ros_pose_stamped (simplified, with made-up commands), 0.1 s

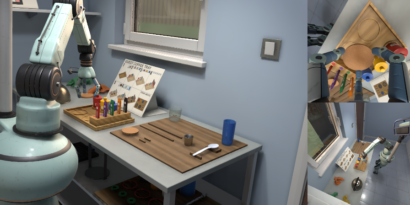R 391 391 133, -1 -2 -100, 98 20 -1, 75, tips 0 -46 147, 39 22 146, -39 22 147. Base. Camera -398 -1020 560, 64 71 -28, 75 -66 5
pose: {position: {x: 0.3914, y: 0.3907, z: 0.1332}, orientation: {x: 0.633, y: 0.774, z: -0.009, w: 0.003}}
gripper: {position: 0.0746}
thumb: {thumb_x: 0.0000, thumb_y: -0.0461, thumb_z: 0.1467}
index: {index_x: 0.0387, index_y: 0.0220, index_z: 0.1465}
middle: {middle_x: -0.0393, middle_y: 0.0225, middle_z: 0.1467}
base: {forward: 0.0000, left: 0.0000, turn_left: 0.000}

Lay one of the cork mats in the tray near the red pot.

pose: {position: {x: 0.3866, y: 0.4370, z: 0.0927}, orientation: {x: 0.592, y: 0.806, z: -0.004, w: 0.002}}
gripper: {position: 0.0599}
thumb: {thumb_x: 0.0000, thumb_y: -0.0382, thumb_z: 0.1456}
index: {index_x: 0.0282, index_y: 0.0165, index_z: 0.1447}
middle: {middle_x: -0.0286, middle_y: 0.0167, middle_z: 0.1449}
